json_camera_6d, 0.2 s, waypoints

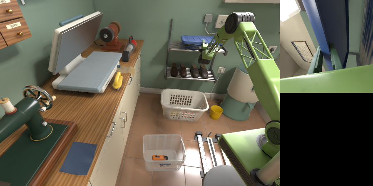R 637 -528 1492, 13 -88 45, 7 46 89, 21. Base. Camera 1473, 0 -80 -61
{"arm": {"position": [0.637, -0.528, 1.492], "rotation": [0.989, 0.086, -0.119, 0.067, 0.460, 0.885], "gripper": 0.021}, "base": [0.000, 0.000, 0.000]}

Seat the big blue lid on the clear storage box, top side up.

{"arm": {"position": [0.645, -0.526, 1.484], "rotation": [0.989, 0.088, -0.121, 0.069, 0.448, 0.891], "gripper": 0.000}, "base": [0.000, 0.000, 0.000]}
